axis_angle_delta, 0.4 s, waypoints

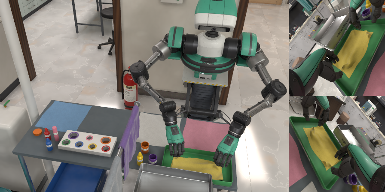R 627 -111 73, 0 1 -100, 87 50 1, 36, tips 15 21 124, 21 72 126, 4 72 125, -13 73 122, -27 75 110. L 643 95 70, 1 0 -100, -86 50 -1, 36, tips 15 -21 124, 21 -72 126, 4 -73 125, -13 -73 122, -28 -75 110. Base. Camera 1622 -86 1115, -79 -15 -59, -19 98 1

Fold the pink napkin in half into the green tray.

right position: 0.7 0.3 -0.1; rotation: -0.62 0.76 0.21 2.3; gripper: 2.8; thumb: 0.1 0.7 -0.1; index: 0.0 -0.4 -0.1; middle: 0.0 -0.2 0.0; ring: 0.0 -0.5 0.0; little: 0.0 -0.5 0.0
left position: 0.6 -0.1 -0.1; rotation: 0.55 0.82 -0.19 2.6; gripper: 2.8; thumb: 0.1 -0.7 -0.1; index: 0.0 0.4 -0.1; middle: 0.0 0.1 0.0; ring: 0.1 0.5 0.0; little: 0.0 0.5 0.0
base: 0.0 0.0 0.0
